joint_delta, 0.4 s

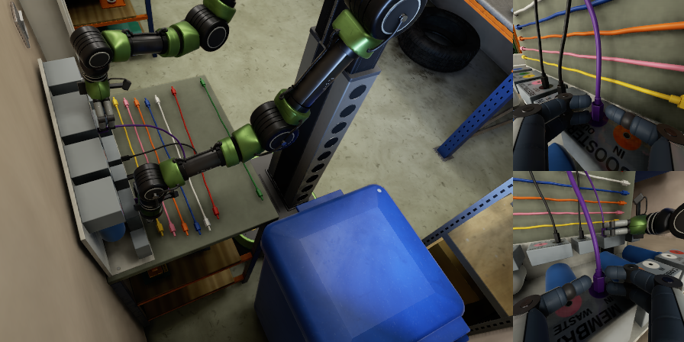R joints -15 29 81 -12 -105 -77, 642 -25 247, 11 50 -86, -4 87 50, 17, tips 0 -17 130, 12 16 131, -12 16 131. L joints -3 21 58 -3 -72 -86, 609 120 50, 9 -60 -79, 7 80 -60, 17, tips 0 17 130, 12 -17 130, -12 -17 130. Torso joints 767. Base. Camera 640 678 1084, -33 -42 -84, -89 43 14

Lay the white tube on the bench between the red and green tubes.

R513353773492442562501t500500500i500500500m500500500 L518405685473393576500t500501500i500501500m500500500
